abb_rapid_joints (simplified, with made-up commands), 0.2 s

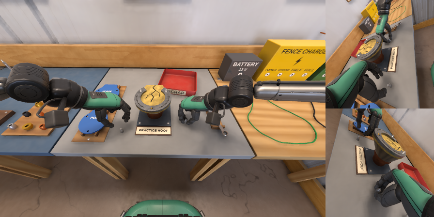R joints 128 60 -124 128 80 -37 22, 449 -95 14, 0 2 -100, 63 78 2, 3, tips 16 35 123, 24 54 125, 5 52 124, -10 43 56, -22 42 51. L joints 116 80 -101 136 91 -53 4, 411 157 61, 0 0 -100, -61 79 0, 34, tips 15 -22 124, 24 -71 125, 7 -71 125, -10 -40 66, -22 -39 60. Torso joints 171. Base. Head 0 34. Camera 183 0 372, 68 0 -73, 0 -100 0
T_ROB_R: MoveAbsJ [128.5,59.7,-124.0,128.4,80.3,-36.7,21.5], v10, fine, tool0;
T_ROB_R: g_MoveTo 2.7;
T_ROB_R: Set_thumb [16.0,35.3,123.2];
T_ROB_R: Set_index [24.1,54.0,124.9];
T_ROB_R: Set_middle [5.2,52.1,124.1];
T_ROB_R: Set_ring [-10.3,43.1,55.9];
T_ROB_R: Set_little [-22.3,42.3,50.9];
T_ROB_L: MoveAbsJ [115.9,80.2,-100.5,136.2,90.9,-53.0,4.2], v10, fine, tool0;
T_ROB_L: g_MoveTo 33.8;
T_ROB_L: Set_thumb [14.7,-22.3,124.1];
T_ROB_L: Set_index [24.0,-71.5,125.2];
T_ROB_L: Set_middle [6.8,-70.9,124.9];
T_ROB_L: Set_ring [-10.1,-39.8,66.1];
T_ROB_L: Set_little [-21.6,-38.8,59.6];
Set_torso [170.5];
Set_base [0.0,0.0,0.0];
Set_head [-0.1,34.4];

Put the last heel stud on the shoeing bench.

T_ROB_R: MoveAbsJ [128.6,59.6,-123.9,128.4,80.6,-37.0,21.4], v10, fine, tool0;
T_ROB_R: g_MoveTo 0.0;
T_ROB_R: Set_thumb [16.0,36.3,123.2];
T_ROB_R: Set_index [23.1,54.0,124.9];
T_ROB_R: Set_middle [6.2,52.1,124.1];
T_ROB_R: Set_ring [-10.6,42.6,55.5];
T_ROB_R: Set_little [-21.9,42.3,51.0];
T_ROB_L: MoveAbsJ [116.0,80.2,-100.5,136.1,91.0,-53.1,4.2], v10, fine, tool0;
T_ROB_L: Set_thumb [14.5,-22.1,124.0];
T_ROB_L: Set_index [23.7,-71.9,125.0];
T_ROB_L: Set_ring [-10.1,-39.9,66.1];
T_ROB_L: Set_little [-21.3,-38.8,59.6];
Set_base [0.1,-0.1,0.0];
